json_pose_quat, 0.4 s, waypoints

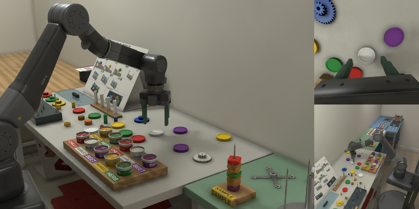R 657 121 54, 0 0 -100, 74 -68 0, 74. Base. Camera -24 -1276 629, 42 85 -31, 89 -45 -2
{"arm": {"position": [0.657, 0.121, 0.054], "rotation": [0.002, -0.915, -0.402, -0.002], "gripper": 0.074}, "base": [0.000, 0.000, 0.000]}

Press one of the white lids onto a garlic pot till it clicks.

{"arm": {"position": [0.657, 0.123, 0.013], "rotation": [-0.001, -0.915, -0.404, 0.002]}}
